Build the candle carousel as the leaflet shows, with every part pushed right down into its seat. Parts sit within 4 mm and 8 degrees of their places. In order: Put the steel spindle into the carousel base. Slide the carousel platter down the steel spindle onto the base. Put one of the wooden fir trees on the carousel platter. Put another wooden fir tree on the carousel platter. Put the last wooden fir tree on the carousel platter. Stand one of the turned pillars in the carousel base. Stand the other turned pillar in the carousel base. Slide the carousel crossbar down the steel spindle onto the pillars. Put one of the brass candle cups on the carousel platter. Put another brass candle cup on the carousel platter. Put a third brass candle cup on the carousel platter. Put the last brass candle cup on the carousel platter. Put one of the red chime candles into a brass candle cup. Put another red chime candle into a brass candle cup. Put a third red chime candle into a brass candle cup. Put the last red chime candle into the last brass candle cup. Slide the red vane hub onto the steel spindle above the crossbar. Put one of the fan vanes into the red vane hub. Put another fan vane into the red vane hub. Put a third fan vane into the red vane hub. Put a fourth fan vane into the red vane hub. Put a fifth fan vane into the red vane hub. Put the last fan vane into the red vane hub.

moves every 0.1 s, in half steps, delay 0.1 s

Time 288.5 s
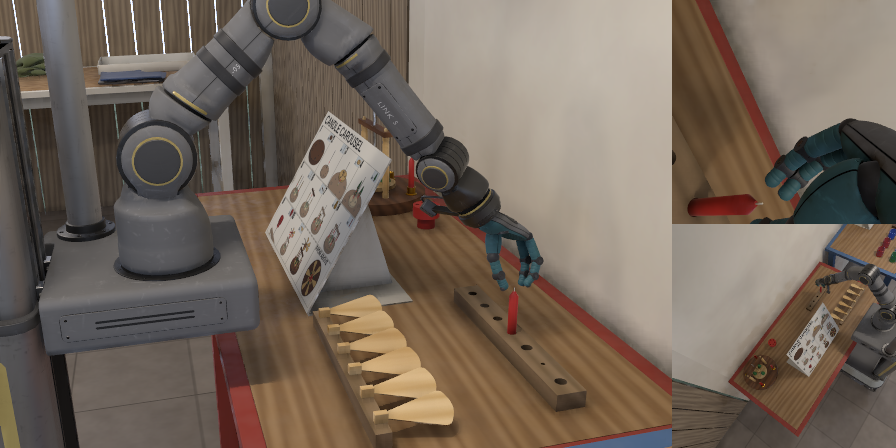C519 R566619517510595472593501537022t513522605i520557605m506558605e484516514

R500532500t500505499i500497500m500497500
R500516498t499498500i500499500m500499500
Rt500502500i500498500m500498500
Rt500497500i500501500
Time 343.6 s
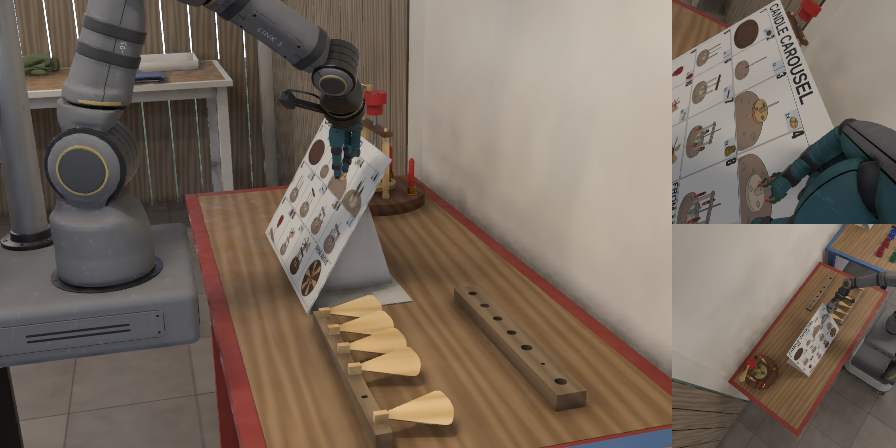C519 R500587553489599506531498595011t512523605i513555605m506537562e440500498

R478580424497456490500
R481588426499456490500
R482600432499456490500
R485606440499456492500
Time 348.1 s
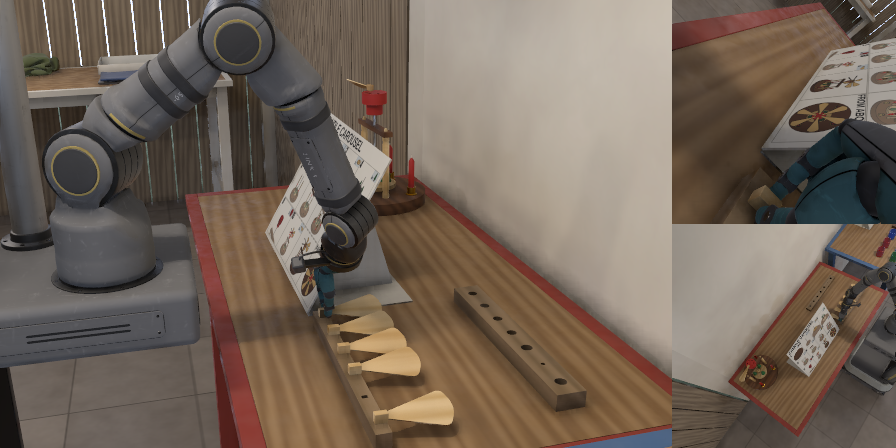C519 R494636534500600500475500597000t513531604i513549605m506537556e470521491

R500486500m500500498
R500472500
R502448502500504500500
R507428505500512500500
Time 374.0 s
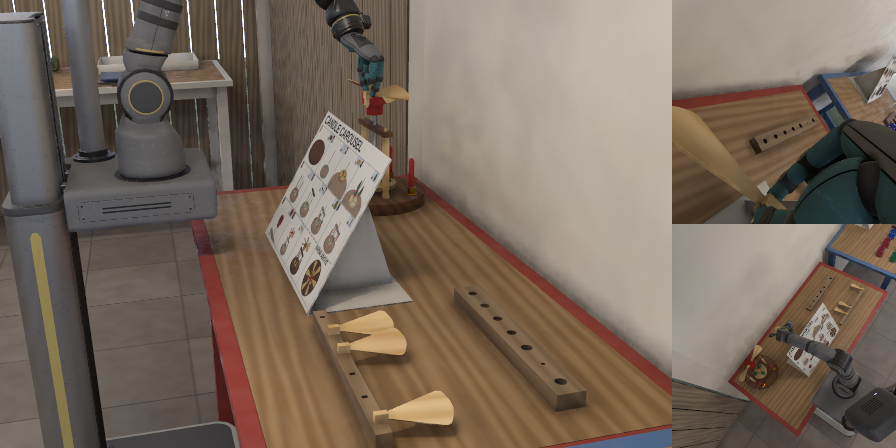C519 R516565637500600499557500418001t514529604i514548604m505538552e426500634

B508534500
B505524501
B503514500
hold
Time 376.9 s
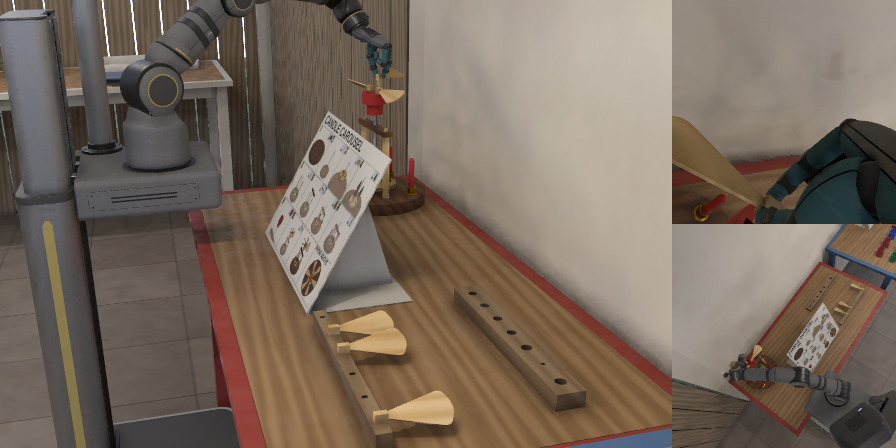C519 R525569713506600503578497437000t512529604i514547605m505537552e445519671

R501498496500498500500
hold
hold
hold
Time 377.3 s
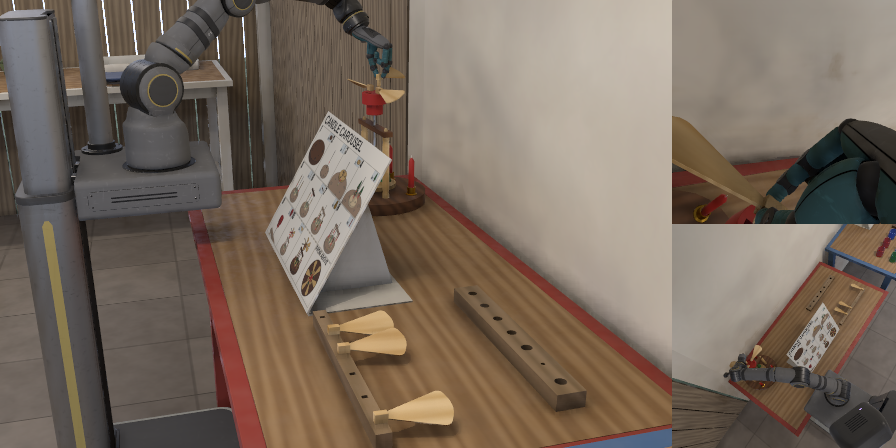C519 R526569713506600503579497438001t512529604i514547605m505537552e445519670

R502500498502504500500
R502502498504506499500
R501506496506508499500
R501508496504506499500
R501508496t502508498
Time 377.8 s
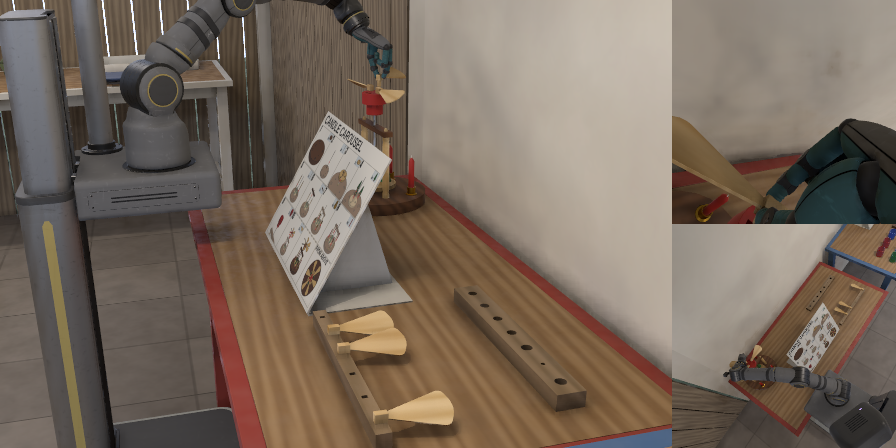C519 R526569713506600505576498435001t512529604i514547605m505537552e445519670

R502506498
R500506498
R500508498
R500508498
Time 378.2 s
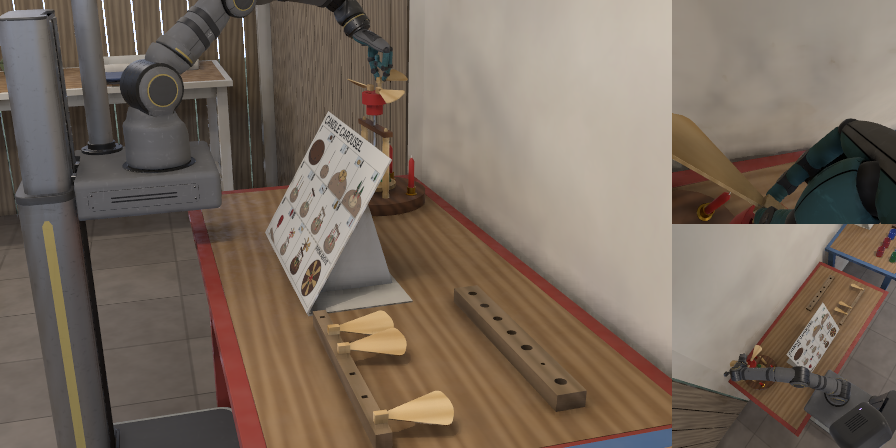C519 R526571713506600505576499435001t513529604i514547605m505537552e445520670

R502510498
R500510498
R500512498
R500512498
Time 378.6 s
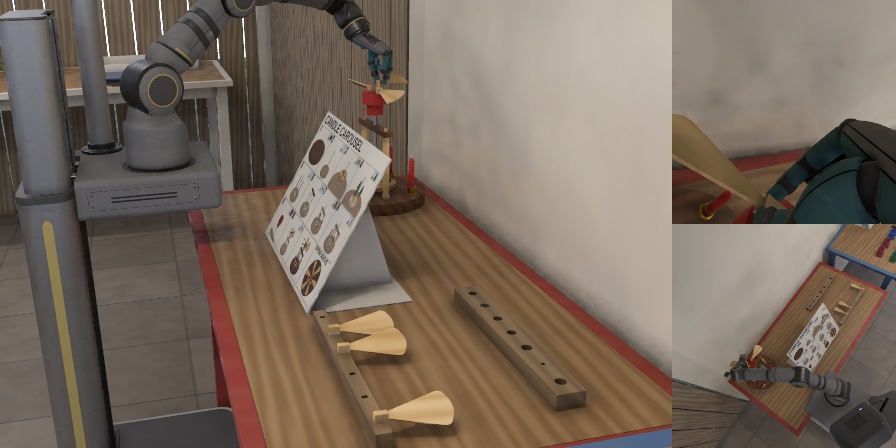C519 R526573713506600505576499435001t513529604i514547605m505537552e445520671

R502512500
R502510500
R500506498
R500504498
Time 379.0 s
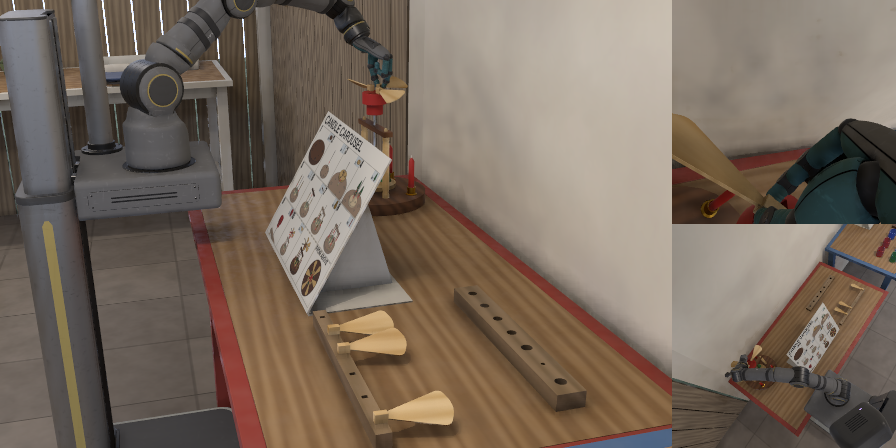C519 R526575713506600505576499435001t513529604i514547605m505537552e445520671

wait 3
Rt501504499i501496499
R500498498t499500500i500500501
Rt500499500i500501500
Rt500498500i500501500
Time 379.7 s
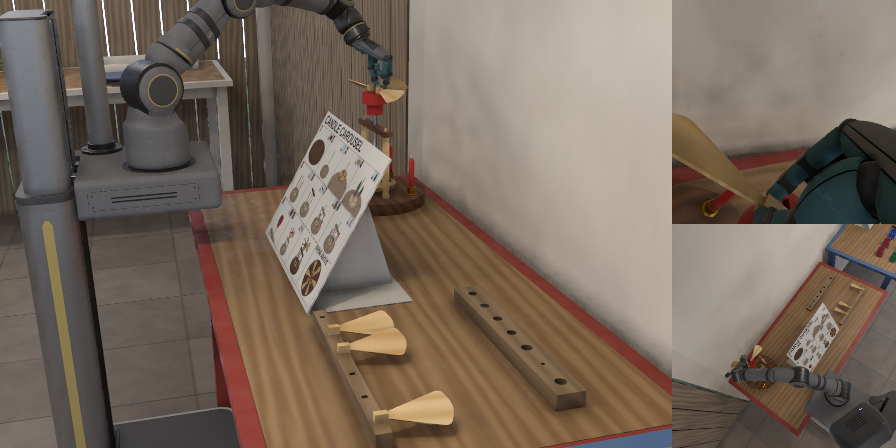C519 R526575713506600505576499435002t513528604i513549606m505537552e445520671

R502500498t500498500i499502499
Rt500497500i499503500
Rt500497500
Ri500504500m500500502
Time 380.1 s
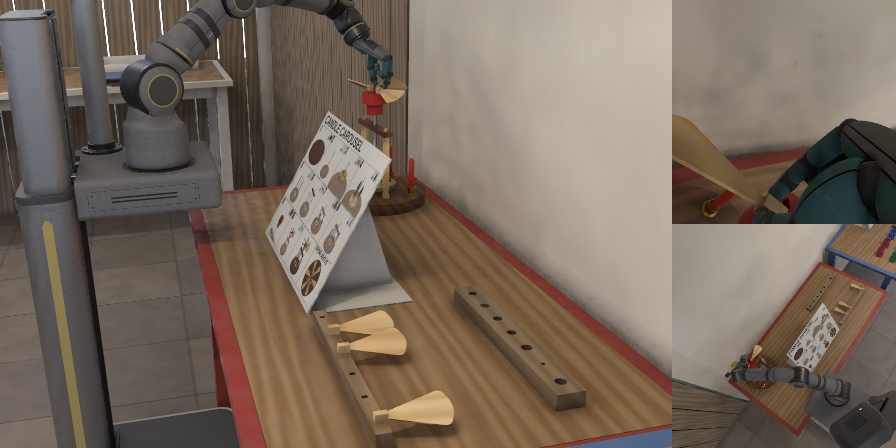C519 R526575713506600505576499435005t513526604i513551605m505537552e445520671

Rm500499506
Rt500499500i500503500m500499504
Rm500499506
Rm500500504
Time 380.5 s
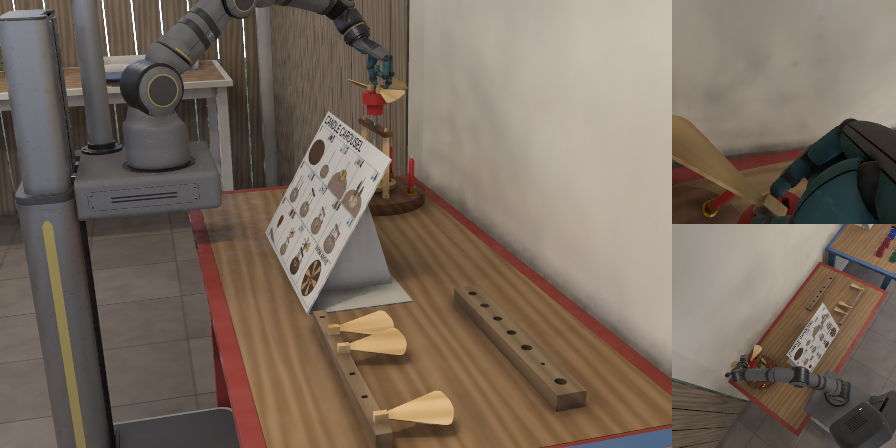C519 R526575713506600505576499435009t513524604i513555605m505536557e445520671

Rm500500504
Rm500501503
Rm500500502
hold
Rm500500501
hold
R500492498
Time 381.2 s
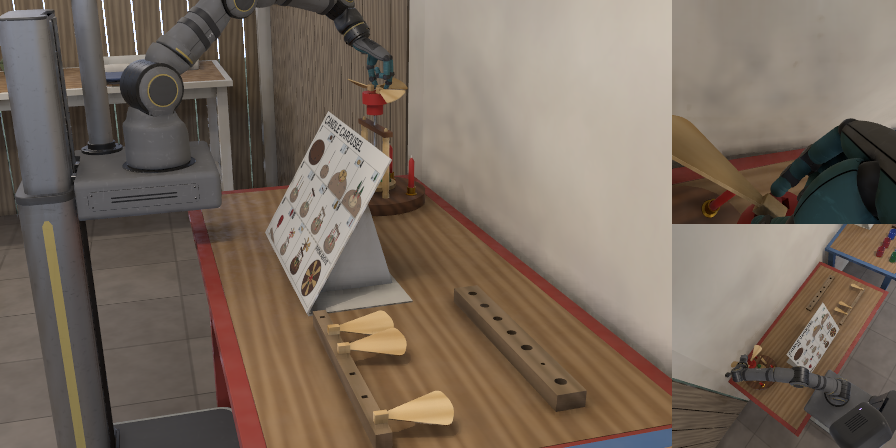C519 R526575713506600505576499435009t513524604i513555605m505536562e445520671

R500482498
R500466498
R500456498
R499454490
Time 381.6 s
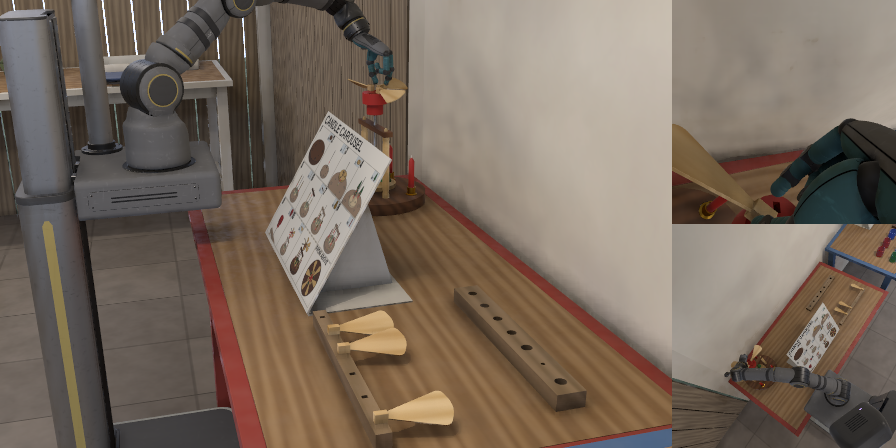C519 R526570713506600505576499435009t513524604i513555605m505536562e445519671

R497464474
R493474446
R489480419
R484482397
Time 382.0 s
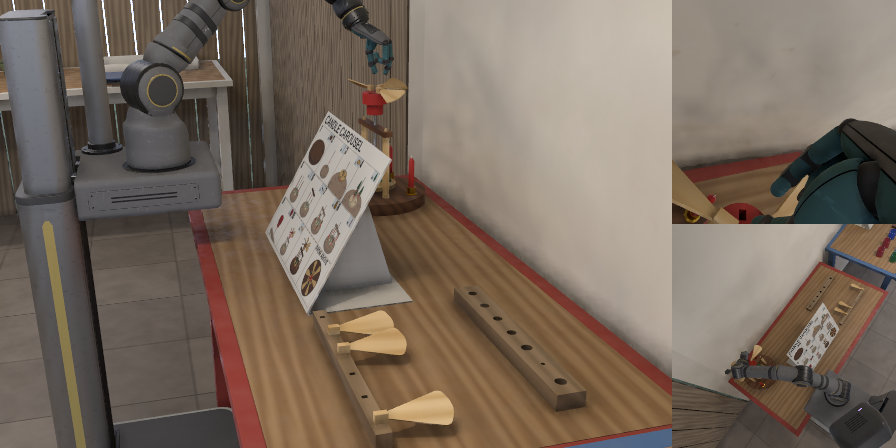C519 R525565705507600506576499435009t513524604i513555605m505536562e441513665

R483484383
R481486384500502502500
R482488391
R486490411
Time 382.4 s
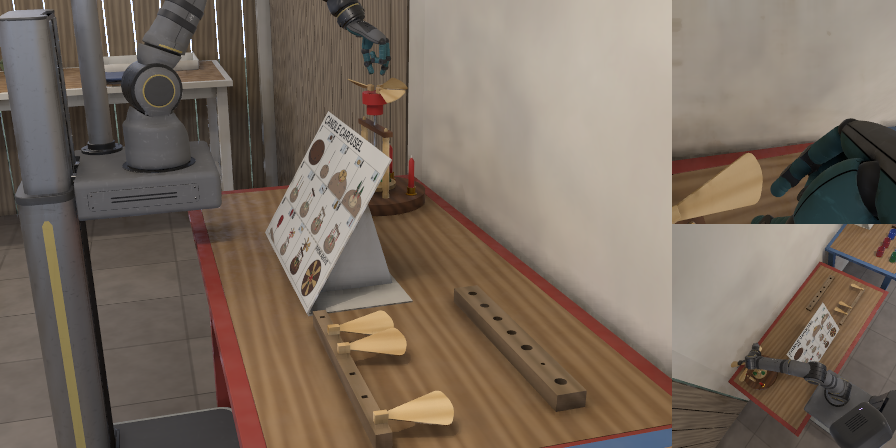C519 R522563687507600506576499434009t513524604i513555605m505536562e434506656

R492494437500502500500
R495496462
hold
hold
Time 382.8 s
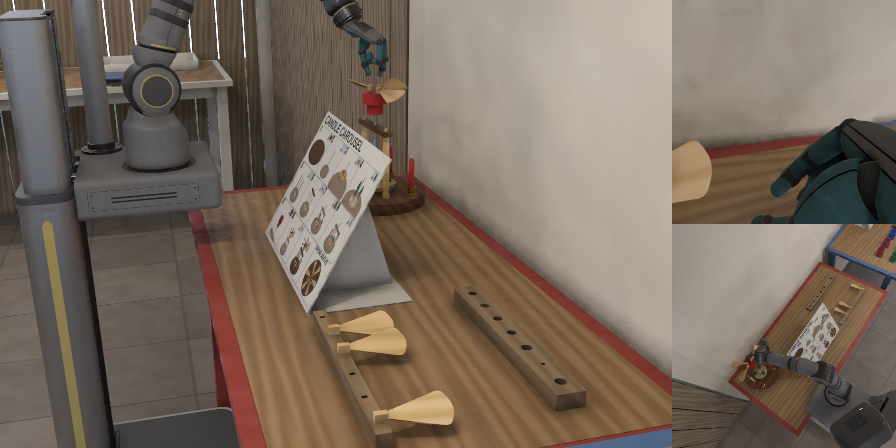C519 R520562676507600506575499434009t513524604i513555605m505536562e428501650

hold
hold
B499495500
B496486500
B493475500
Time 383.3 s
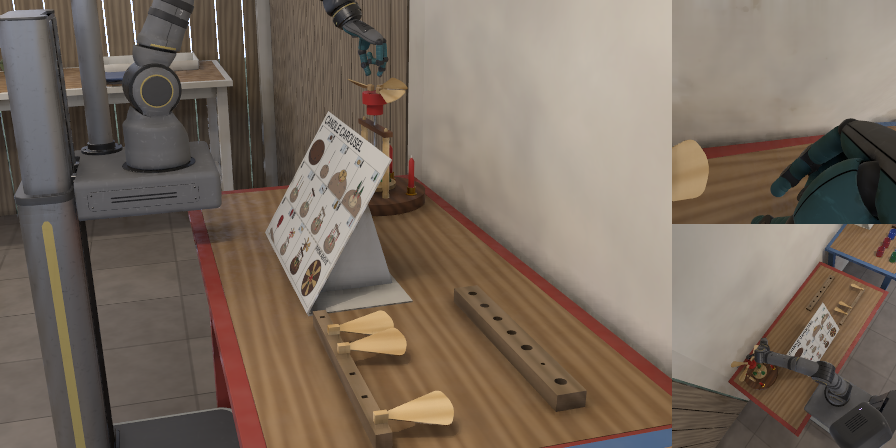C519 R520562674507600505575499434009t513524604i513555605m505536562e428502648

B491464500
B489455500
B487448501
B485442501
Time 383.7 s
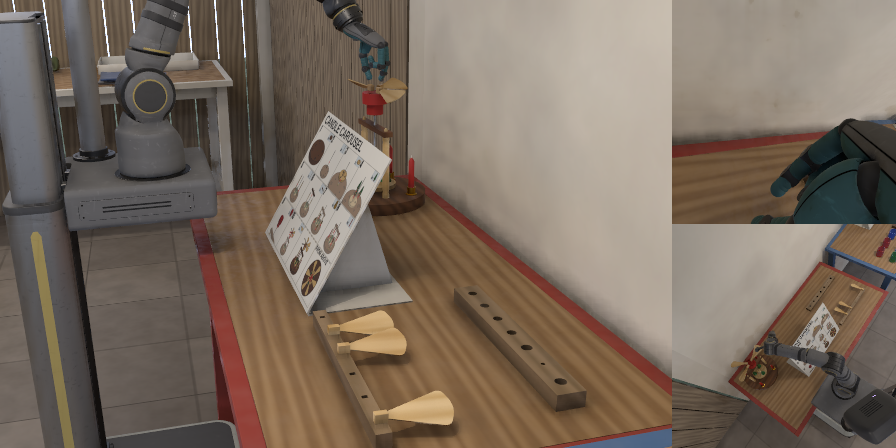C519 R520562658507600506575499434009t513524604i513555605m505536562e428502635

B484437500
B483433500
B482432501
B482433501
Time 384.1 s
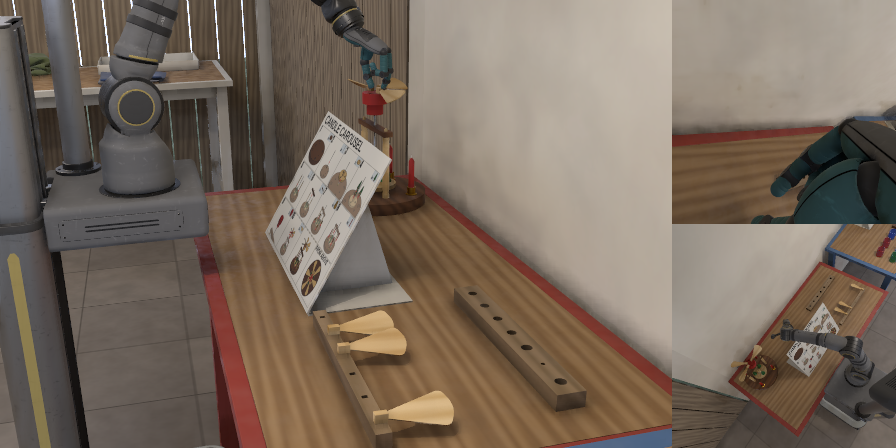C519 R520562627507600506575499434009t513524604i513555605m505536562e428502601

B483436500
B485439500
B486445500
B488452501
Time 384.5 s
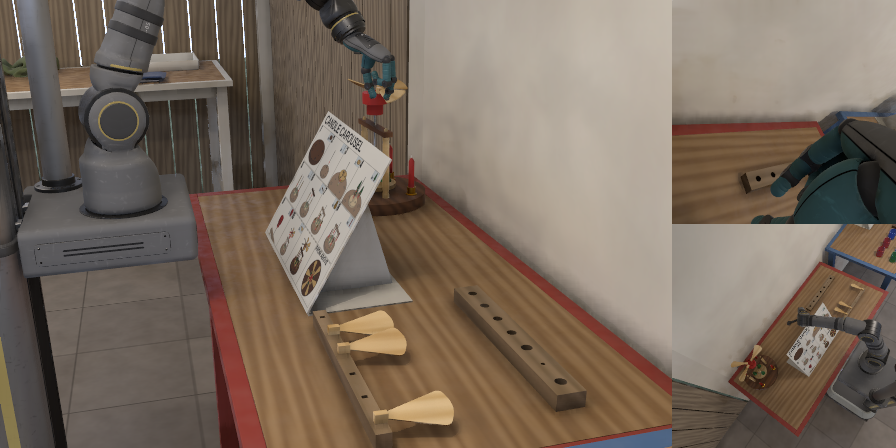C519 R520562601507600506575499434009t513524604i513555605m505536562e428502575

B490461500
B492470500
B495481500
B498491500
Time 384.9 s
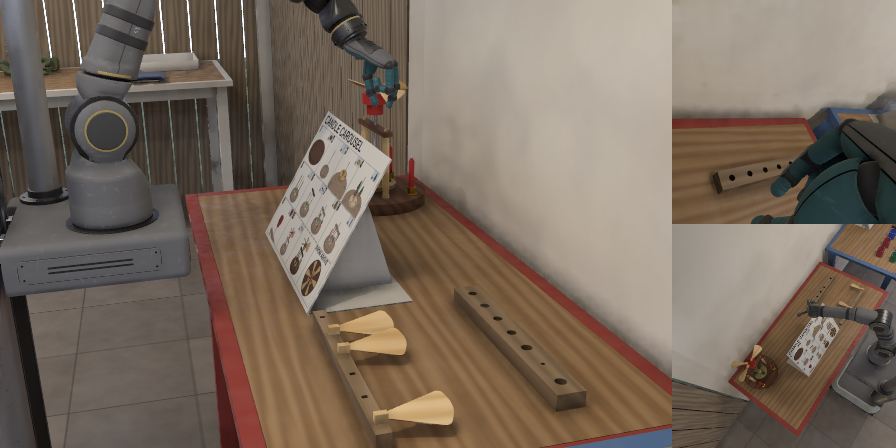C519 R519561587507600506575499434009t513524604i513555605m505536562e428502561

hold
hold
hold
hold
